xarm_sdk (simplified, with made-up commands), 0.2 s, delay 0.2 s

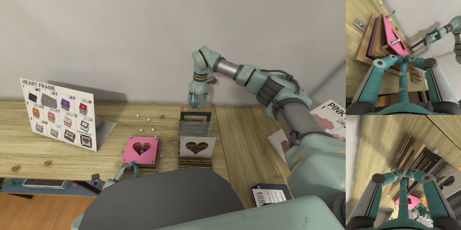R 570 -214 158, -10 2 -99, -97 21 10, 8, tips 0 -12 148, 10 6 148, -11 7 147. L 353 120 58, 79 -61 -8, 8 -2 100, 4, tips 0 12 146, 8 -5 146, -8 -5 145. Base. Camera 102 -13 669, 63 -11 -76, -17 -98 0
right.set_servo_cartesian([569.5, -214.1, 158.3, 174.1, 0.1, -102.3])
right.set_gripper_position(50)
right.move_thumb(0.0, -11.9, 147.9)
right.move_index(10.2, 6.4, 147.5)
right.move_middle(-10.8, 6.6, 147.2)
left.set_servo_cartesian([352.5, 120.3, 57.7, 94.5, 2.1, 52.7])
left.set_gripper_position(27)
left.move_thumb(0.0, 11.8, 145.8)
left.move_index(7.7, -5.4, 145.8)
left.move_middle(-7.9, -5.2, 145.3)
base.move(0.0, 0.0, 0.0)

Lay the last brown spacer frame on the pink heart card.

right.set_servo_cartesian([568.6, -214.3, 158.8, 174.1, 0.1, -102.3])
right.set_gripper_position(0)
right.move_thumb(0.0, -11.9, 146.4)
right.move_index(7.8, 4.4, 146.3)
right.move_middle(-4.7, 2.5, 146.2)
left.set_servo_cartesian([337.1, 130.0, 76.1, 99.7, 4.2, 53.0])
left.set_gripper_position(69)
left.move_thumb(0.0, 14.3, 146.8)
left.move_index(12.2, -7.0, 146.7)
left.move_middle(-11.7, -6.7, 146.1)
base.move(0.1, -0.1, 0.0)
